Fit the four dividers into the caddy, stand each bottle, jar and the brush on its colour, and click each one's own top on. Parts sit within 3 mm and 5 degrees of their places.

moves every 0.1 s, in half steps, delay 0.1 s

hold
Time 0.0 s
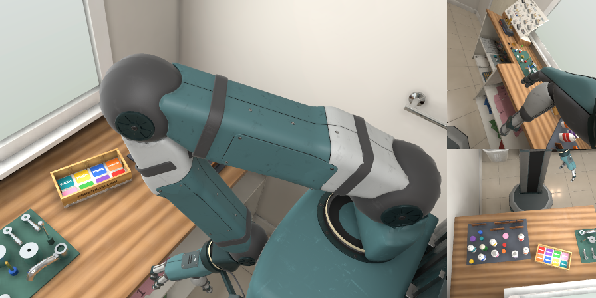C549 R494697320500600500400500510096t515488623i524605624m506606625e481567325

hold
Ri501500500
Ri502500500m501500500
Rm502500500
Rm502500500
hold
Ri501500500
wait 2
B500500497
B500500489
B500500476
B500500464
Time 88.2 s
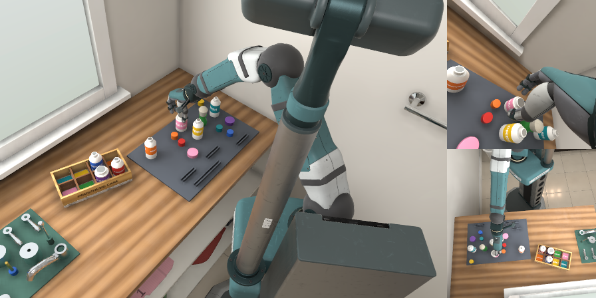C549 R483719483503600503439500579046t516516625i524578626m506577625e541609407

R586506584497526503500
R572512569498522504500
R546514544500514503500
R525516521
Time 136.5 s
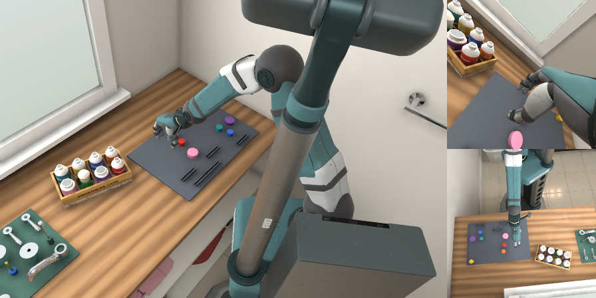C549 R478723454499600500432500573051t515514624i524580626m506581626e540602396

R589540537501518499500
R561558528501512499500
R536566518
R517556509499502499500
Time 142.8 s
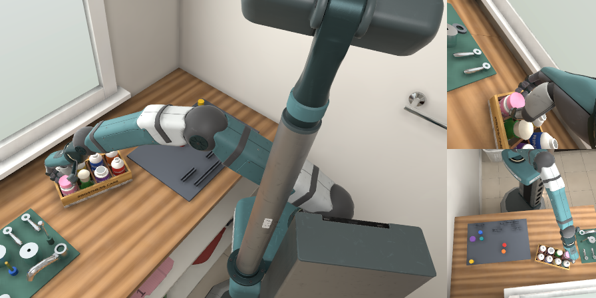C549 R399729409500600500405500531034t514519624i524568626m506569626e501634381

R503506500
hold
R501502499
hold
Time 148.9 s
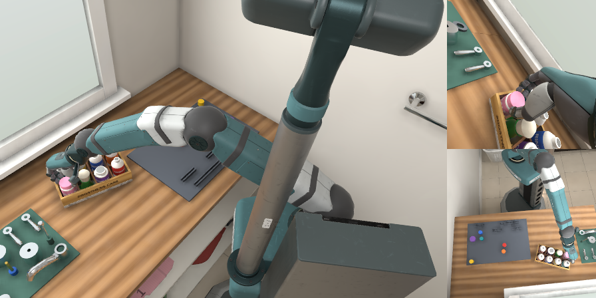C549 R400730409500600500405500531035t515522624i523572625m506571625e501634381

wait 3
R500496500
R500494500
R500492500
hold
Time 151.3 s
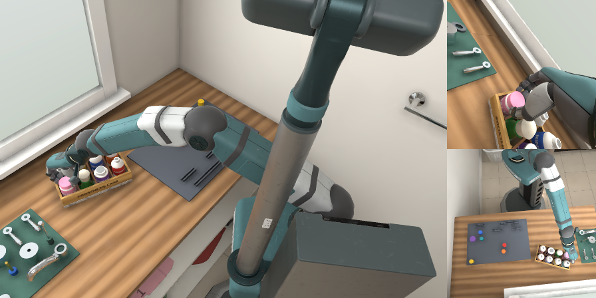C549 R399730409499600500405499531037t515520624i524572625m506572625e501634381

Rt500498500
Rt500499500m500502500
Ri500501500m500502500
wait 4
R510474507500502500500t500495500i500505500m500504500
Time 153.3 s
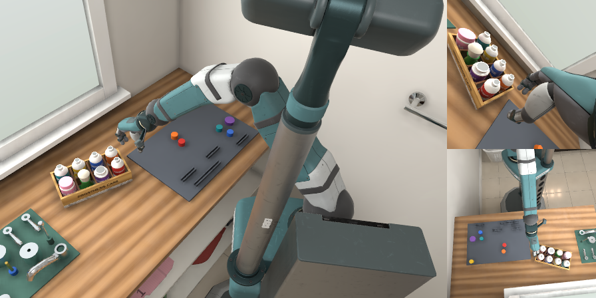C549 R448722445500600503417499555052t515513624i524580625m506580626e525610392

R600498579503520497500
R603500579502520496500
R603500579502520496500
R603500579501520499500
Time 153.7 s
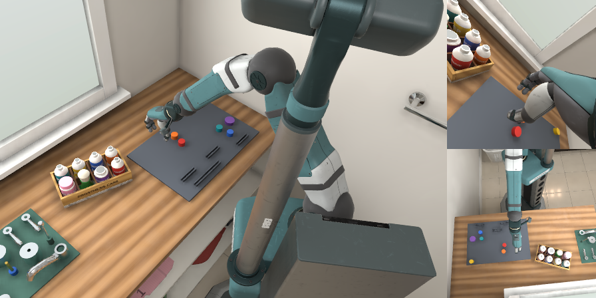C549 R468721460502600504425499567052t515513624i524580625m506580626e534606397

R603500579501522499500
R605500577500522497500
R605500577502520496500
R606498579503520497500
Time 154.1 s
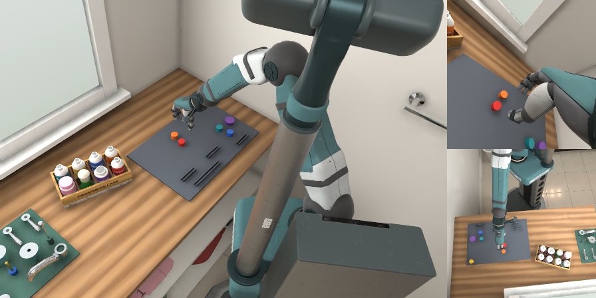C549 R491722477505600504438500578052t515513624i524580625m506580626e544605404

R605500577501522499500
R605500577500522497500
R605500577500520497500
R605502577503520497500
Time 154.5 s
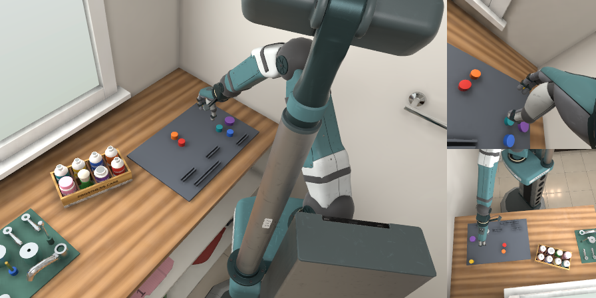C549 R509721491506600504449500586052t515513624i524580625m506580626e550606409

R601508573503518497500
R584528561501514499500
R562550546500510497500
R536566527501506499500
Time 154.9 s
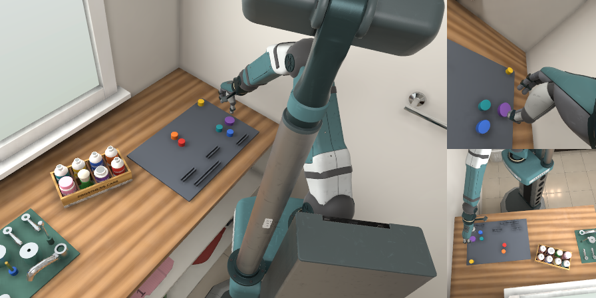C549 R528725504508600503460500591052t515513624i524580625m506580626e557610416

R519570512
R508556503
R503536500500500500500
R501518499
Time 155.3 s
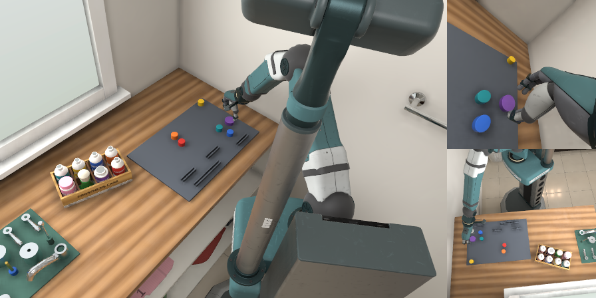C549 R531738507509600504461500592052t515513624i524580625m506580626e557618423

R500508500
hold
hold
hold
R500514503
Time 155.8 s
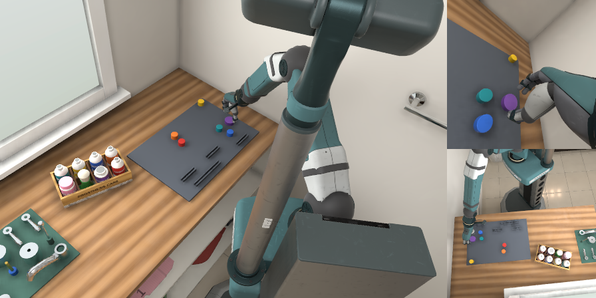C549 R531739507509600504461500592052t515513624i524580625m506580626e557620424

R498528504t500506500i500495500m500495500
R498536504
R500530503t500506500i500495500m500495500
R500520500t500504500i500495500m500494500
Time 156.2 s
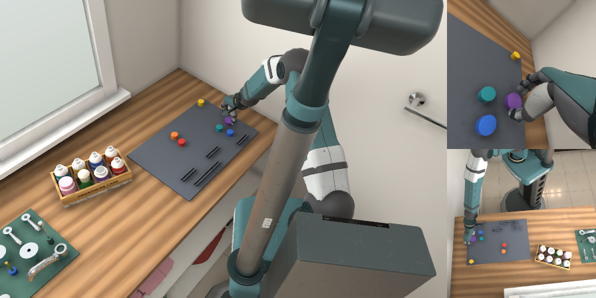C549 R531745508509600503461500592043t515518624i524576626m506576626e556623427

Rt500504500i500495500m500495500
Ri500495500m500494500
Rt500499500i500494500m500499500
Rt500503499i500498499m500498499
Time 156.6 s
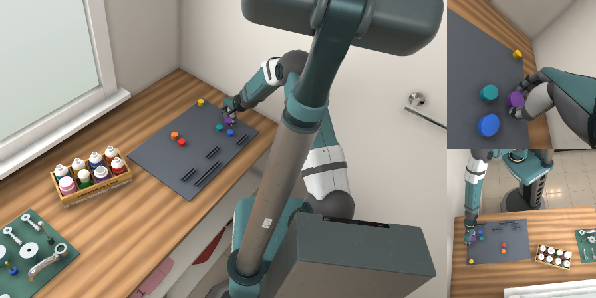C549 R531746508509600504461500592036t515520624i524572626m506571626e556625428

Rt501508498i499498499m500497498
Rt501513498i499498499m500495498
Rt501511498i499496499
R500494500
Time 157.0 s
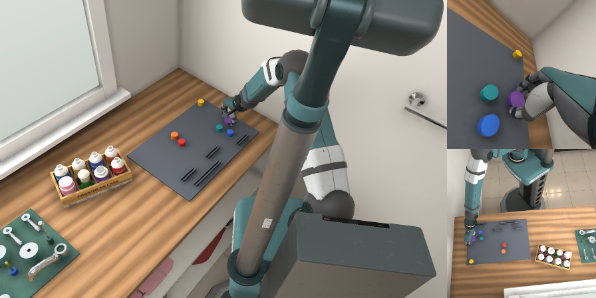C549 R531746508509600504461500592035t515521624i524571625m506571625e556625428

R500470500i500495499
R499442499
R493412493500498500500
R481396482500496500500
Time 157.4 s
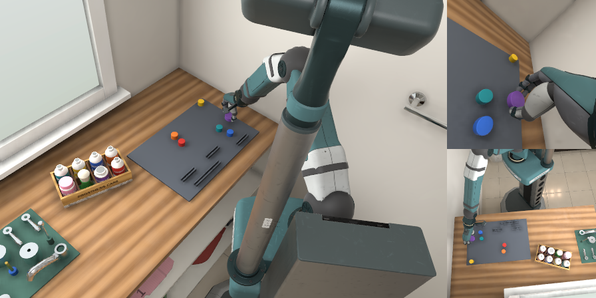C549 R531739507508600504461500592034t515521624i524571625m506571625e556621425

R457400466500490500500
R434418449500486500500
R416448436499482499500
R406474429497480500500
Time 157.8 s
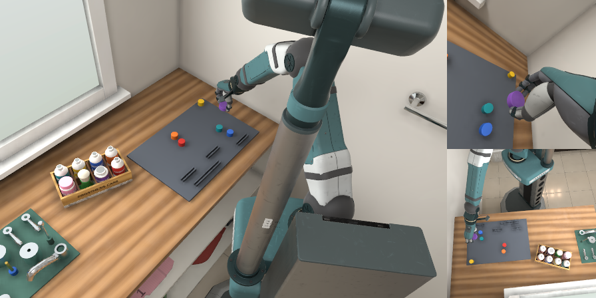C549 R521720500508600505454499589034t515521624i524571625m506571625e556608414

R401492423499478501500
R400498421500476500500
R397500421500476500500
R397500421500476500500
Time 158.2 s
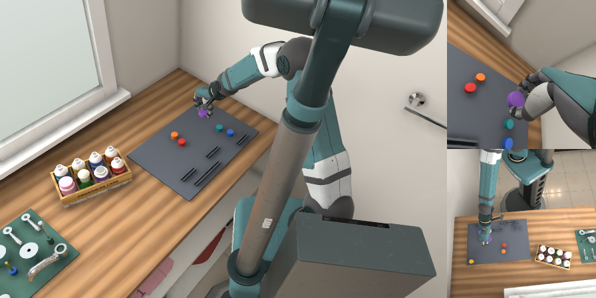C549 R501718484508600506440500580034t515521624i524571625m506571625e549604406

R397500421499476501500
R398500420500476500500
R398500420500476500500
R398500420500476500500
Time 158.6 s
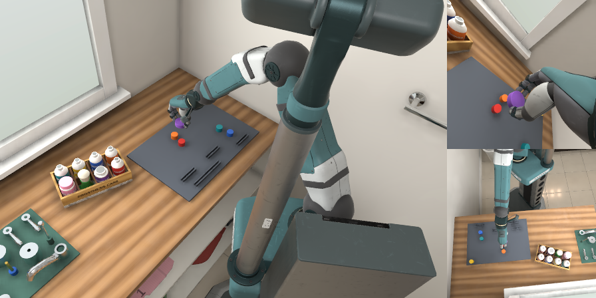C549 R478718467506600507426500567034t515521624i524571625m506571625e540604399

R398500420499476501500
R398500420499476501500
R398500420499476501500
R398500420500478500500
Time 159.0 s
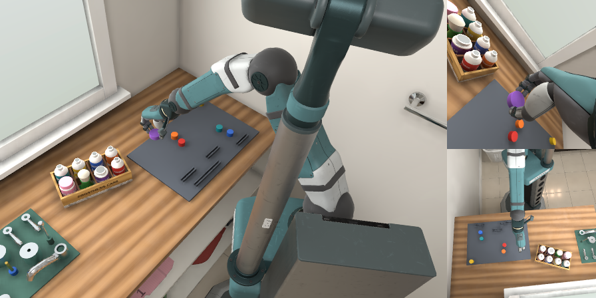C549 R460718453505600508417500555034t515521624i524571625m506571625e534605395

R398500420499478501500
R400500418500478500500
R400500418500478500500
R402504421500480500500
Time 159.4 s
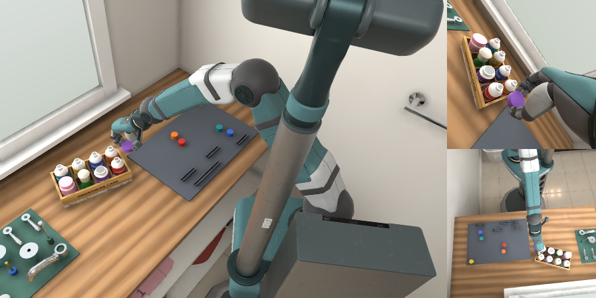C549 R440718438505600508409501541034t515521624i524571625m506571625e525609390

R415508432500484503500
R431512444500488503500
R456514462500492503500
R478514479500496500500
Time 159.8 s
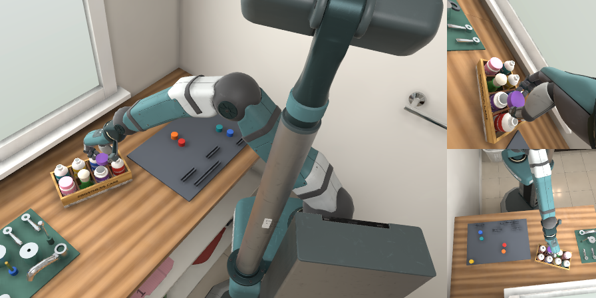C549 R424720425503600509405500531034t515521624i524571625m506571625e516615385

R492510491500498500500
hold
hold
hold
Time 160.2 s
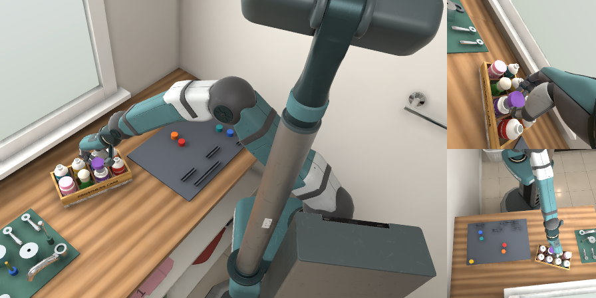C549 R422722424503600509405500530034t515521624i524571625m506571625e514617385

hold
R500500500
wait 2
R503514500
R503528500
R503530500
R500524500
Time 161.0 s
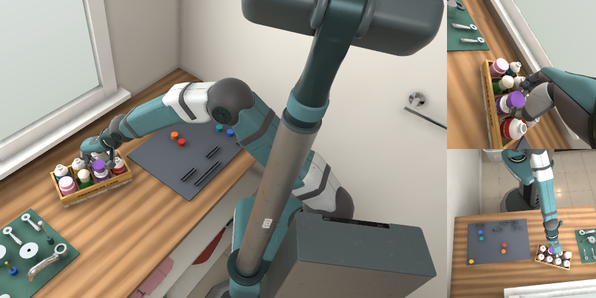C549 R422725424503600509405500530034t515521624i524571625m506571625e513618385

R500518500
R500514500
R501512501
R503512500
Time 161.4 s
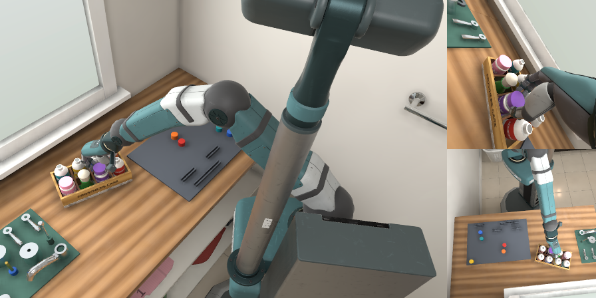C549 R422729424503600509405500530034t515521624i524571625m506571625e512620386

R500508500
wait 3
Rt500505500i499498500m500498500
Rt500501500i500499500m500499500
Rt500498500i500502500m500502500
Rt500497500i500503500m500503500
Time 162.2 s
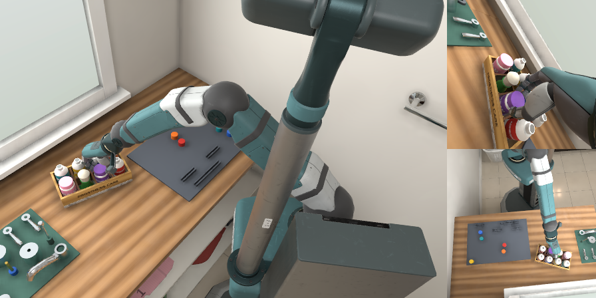C549 R422730424503600509405500530036t515521624i524572625m506571625e511621386

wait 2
Ri500501500m500502500
Ri500501500m500502500
R500498500i500501500
Ri500501500
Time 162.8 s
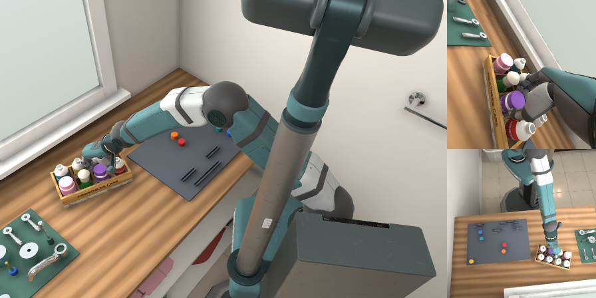C549 R422730424503600509405500530042t515518624i524575625m506575625e511621386

R499492499t500501500i499500500m500499500
R499482499i500499500m500499500
R500478500t500505500i500495500m500495500
R501486501m500495500
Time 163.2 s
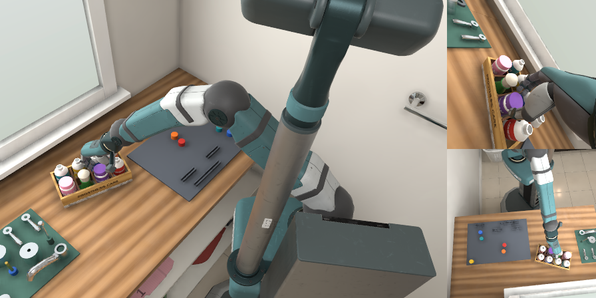C549 R422728423503600509405500530041t515519624i524575625m506575625e511620386

R500494500t500505500i500495500m500495500
Rt500504500i500497500m500497500
R500504500
R501510501t501508498i500496499m500495498
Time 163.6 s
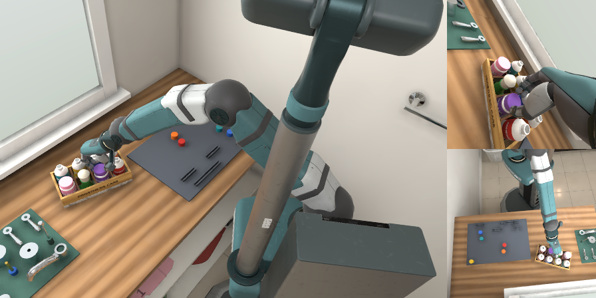C549 R422727423503600509405500530030t515524624i524569625m506569625e512619385

R501516501t500502500i500499500m500498500
R500518500t500505499i500497499m500497499
R501524499
R501532499
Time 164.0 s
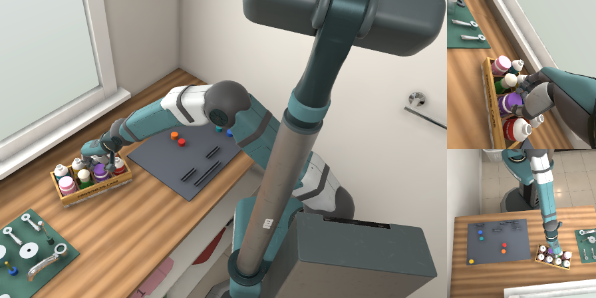C549 R422728424502600509405500530025t515527624i524567625m506567625e511620386

R501534499
Rm500497499
Rt502506500i499497500
Rm500496499
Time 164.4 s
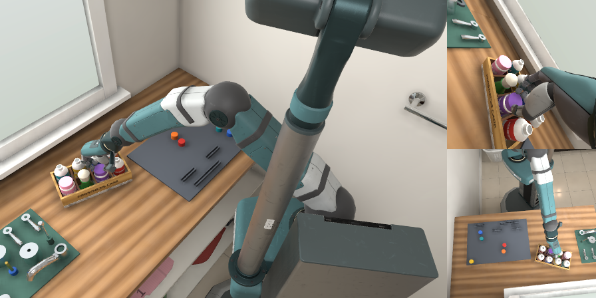C549 R422729424503600509405500530025t514527623i524567624m506567625e511621386

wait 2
Rm500497499
Rt502505500i500498500
R501524499t501504500
R501508499
R501498499t501502500i500499500m500499500
R501492499t501498500i500503500m500503500
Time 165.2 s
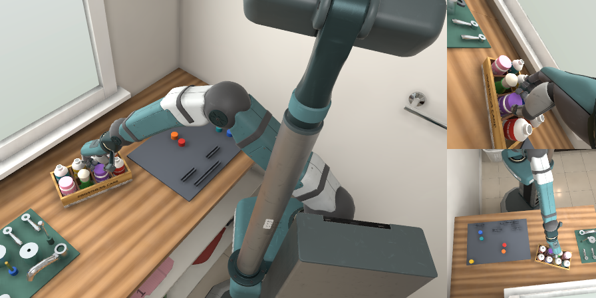C549 R422728424503600509405501530025t514527624i524567625m506567625e511621386

R501490499t501492500i500508500m500507500
Rt500490501i500509500m500509500
hold
hold
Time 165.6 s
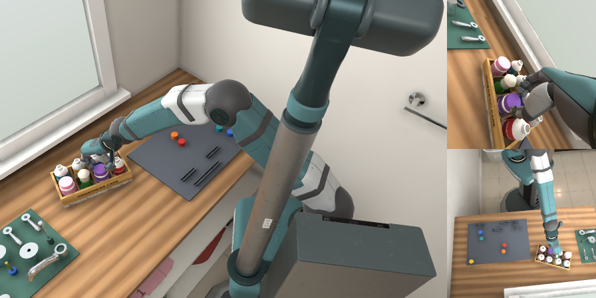C549 R422727424503600509405500530037t515521624i524573625m506573625e512620386

hold
R500506500
R500514500
R500516500
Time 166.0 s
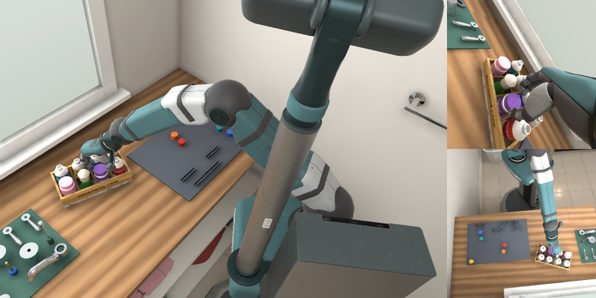C549 R422728423503600509405500530043t515517625i524576625m506576625e512620386

R501514499t501507500i500495500m500495500
R501510499
hold
Rt500501500i500501500m501500500
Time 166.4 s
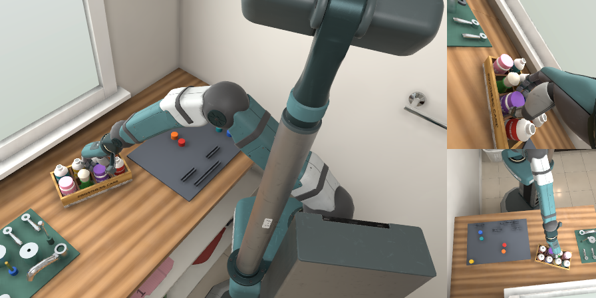C549 R422730423503600509405500530036t515521625i524572625m506573625e511621386

Rt500505499i500499500m500499500
R500502500t501510498i500497499m500497499
Rt501512497i499495499m500495498
R500498500i499495499
R500494500i499494499m500495499
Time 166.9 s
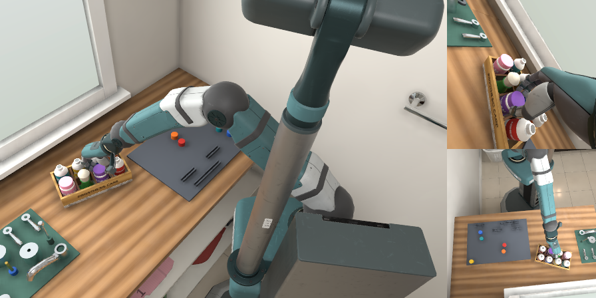C549 R422730423503600509405500530035t515523624i524572625m506573625e511621386

R500492500
R501494501
hold
hold
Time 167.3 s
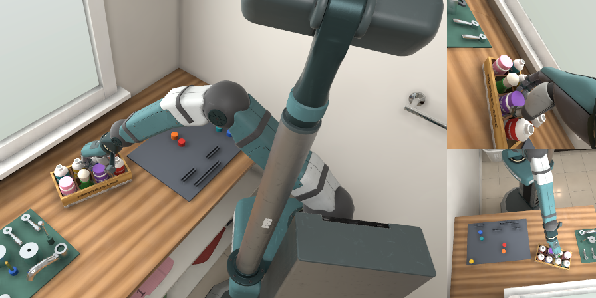C549 R422729423503600509405500530034t515523624i524572625m506573625e511621386

R500498500
hold
hold
hold
R504500499501500501500
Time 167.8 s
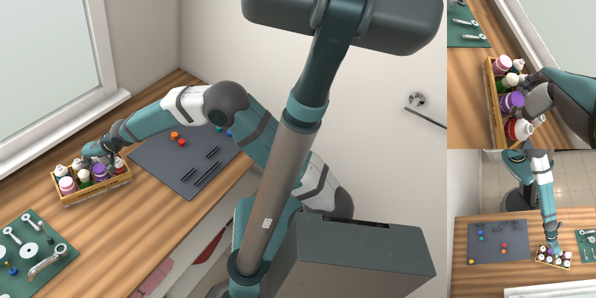C549 R422729423503600509405500530034t515523624i524572625m506573625e511621386

R508502500503500506500
hold
R503502500
R500506500
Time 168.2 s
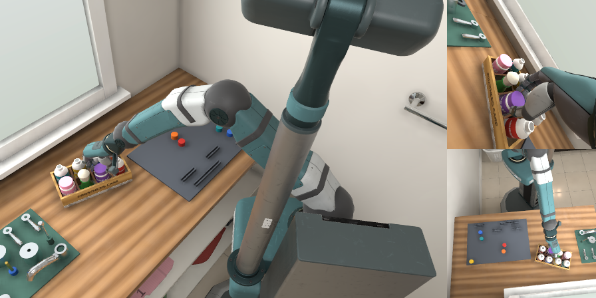C549 R423729424500600510405497530034t515523624i524572625m506572625e512620386

R500508500
hold
hold
Rt500508499i500496500m500496499
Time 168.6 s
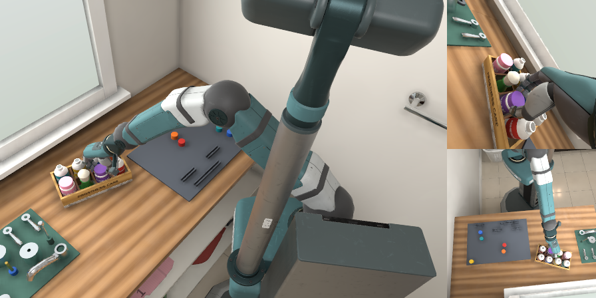C549 R423730424500599510405497530035t515523624i524572625m506572625e512620386

R500500500t500503500i500499500m500499500
Rt500499500i500501500m500501500
Rt500497500i500503500m500503500
Rm500503500
hold
Rt500498500
R500498500
hold
Rt500499500
R504486504500502500500i500501500
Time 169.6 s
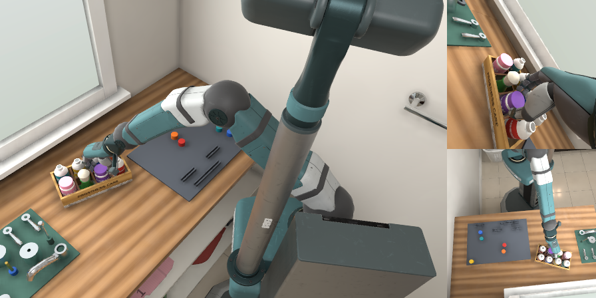C549 R423730424500600510405497530042t515518624i524575625m507576625e512620386

R510460510499504501500
R527446529496512501500t500503500i500498500m500499500
R553452554494522503500t501507499i499496499m500497499
R572472578490530504500t500502500i500499500m500499500
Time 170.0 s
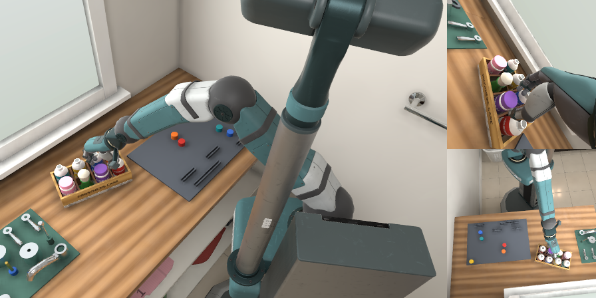C549 R425724426500600509406497533042t515518624i524576625m507576625e515616386

R583492589490534504500t500505500i500497500m500497500
R587506594490536504500t500498501i500500501m500499501
R587514594490538507500m500499500
R588516595490538507500t500497500i500501500
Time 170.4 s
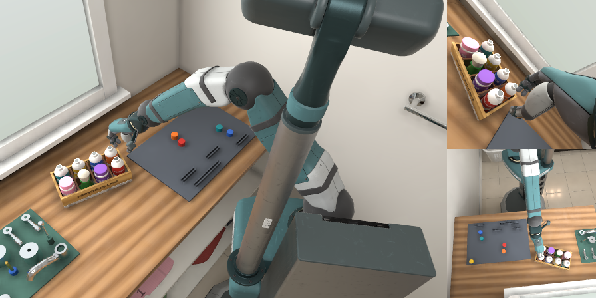C549 R441721442498600502416497554034t515523624i524572625m506573625e523611392

R588516595491538505500
R588516595491538505500
R590516594493538507500
R586522590493536507500
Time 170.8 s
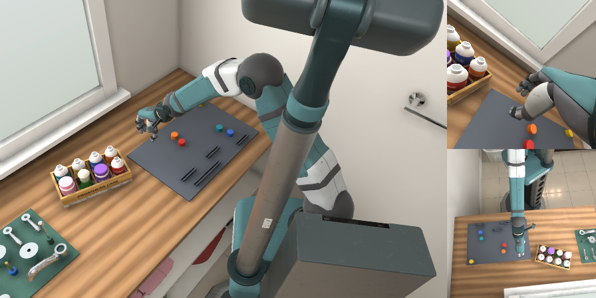C549 R458724461493600496434498575038t515520624i524573625m506573625e529611400

R579530582493534507500
R567540569494528505500
R552550553497520506500
R533550532500512503500
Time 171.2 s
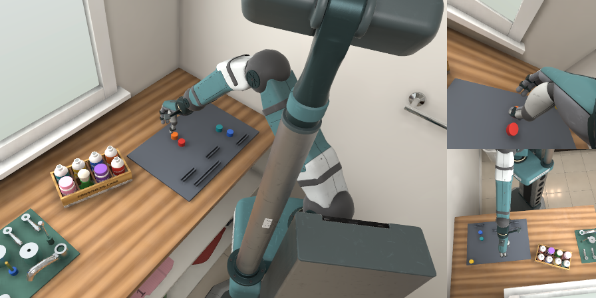C549 R473730477487599493454500589038t515520624i524573625m506573625e534615409

R516540515
R507522505500502500500
R501510501
R501504501
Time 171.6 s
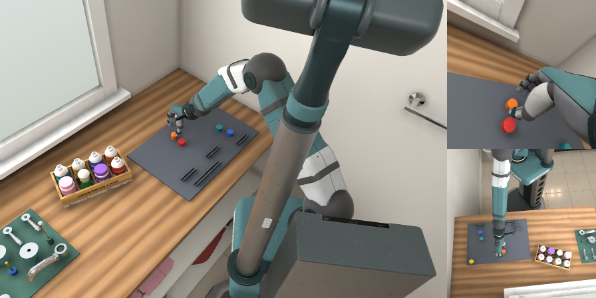C549 R477738481485599493459500591038t515520624i524573625m506573625e534620414

hold
hold
hold
R500514500
R500528500t500505500i500495500m500495500
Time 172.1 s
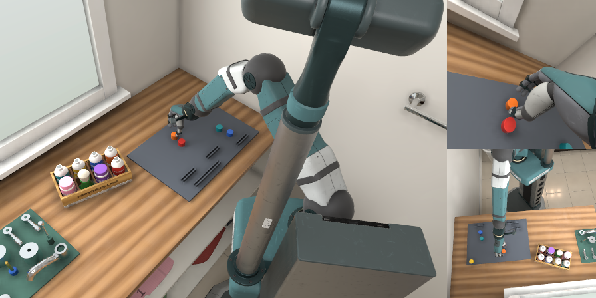C549 R477739481485599493459500591038t515520624i524573625m506573625e534621414

R500536500
R499530501t500505500i500495500m500495500
R500518500t500504500i500495500m500495500
Rt500504500i500495500m500495500
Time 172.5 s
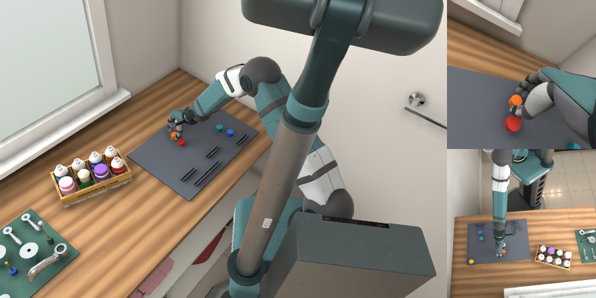C549 R477745481485599493459500591029t515525624i524569625m506568625e532625416

Rt500504500i500495500m500495500
R500500500t500504500i500494500m500495500
Rt500501500i500499500m500499500
Rt500506499i499498499m500498499
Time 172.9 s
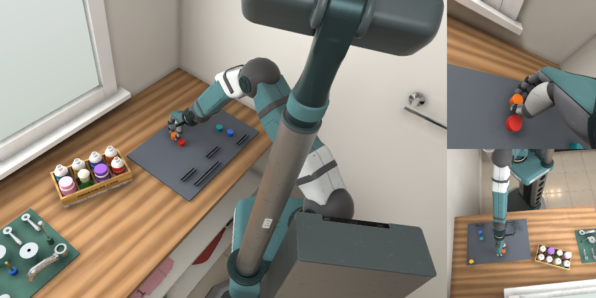C549 R477746481485599493459500591022t515527625i524564626m506564626e532625416

Rt501510497i499497498m500497498
Rt501512497i499496498m500496498
R499496499i499494499m500495498
R486476488500496500500
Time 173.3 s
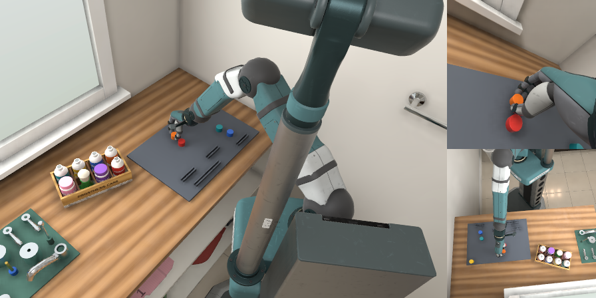C549 R477746481485599493459500591020t516529624i524564625m507564625e532625416

R468456475500492500500m499494498
R444442457500488500500
R423440443500482500500
R411442433500480500500
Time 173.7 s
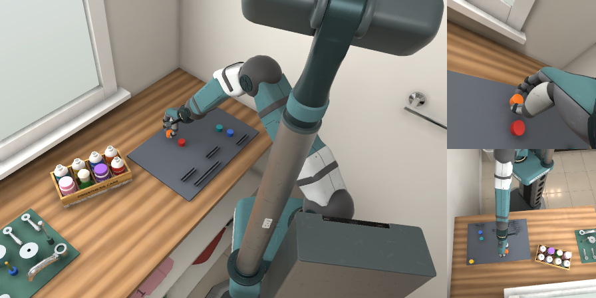C549 R471739477486599493455500589020t516528624i524563626m506563625e531621412

R406444429500480500500
R405446427500480500500
R404446426500480500500
R402448424500480500500
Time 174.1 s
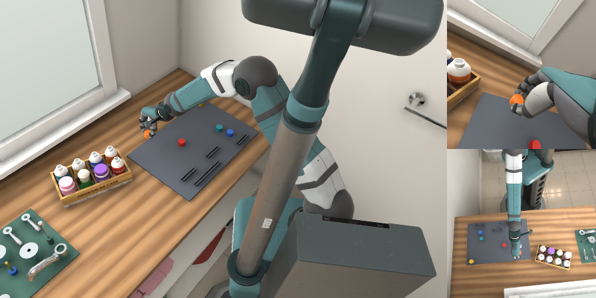C549 R453727463487599491442500582020t516528624i524563626m506563625e527616402

R404450426500480500500
R413458433500482500500
R427470442500486500500
R450488461499492501500
